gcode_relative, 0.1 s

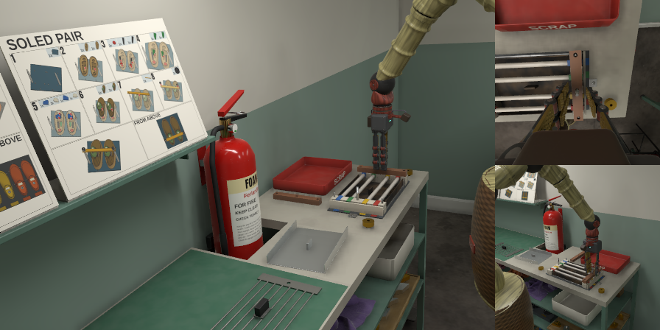R 428 -377 77, 0 0 -100, -31 -95 0, 38. Base. Camera 462 1263 645, 25 -91 -32, -97 -23 -9

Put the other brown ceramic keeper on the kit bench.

G91 G1 X0.1 Y0.0 Z-3.4
